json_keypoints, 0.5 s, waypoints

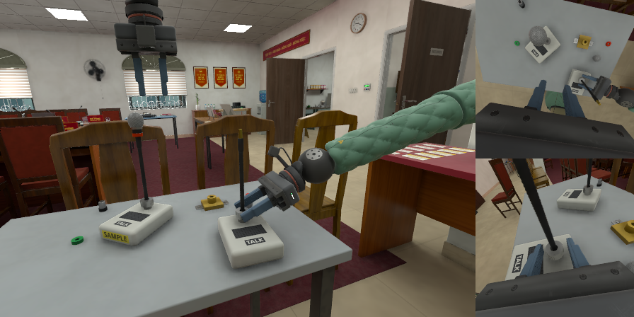R 671 105 67, 2 90 -43, 100 -2 0, 46. L 740 277 344, 0 0 -100, 0 -100 0, 34. Camera 205 247 316, 93 -27 -25, -28 -96 -3
{"right": {"points": [668.6, -3.6, 118.3, 637.8, 105.5, 66.9, 703.8, 104.1, 66.9]}, "left": {"points": [740.0, 276.9, 463.6, 740.3, 250.1, 343.5, 740.2, 303.8, 343.6]}}

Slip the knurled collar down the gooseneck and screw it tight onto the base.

{"right": {"points": [743.1, 23.5, 117.7, 646.8, 83.6, 66.7, 696.5, 127.1, 66.8]}, "left": {"points": [740.1, 276.9, 463.2, 740.5, 250.0, 343.2, 740.4, 303.7, 343.2]}}
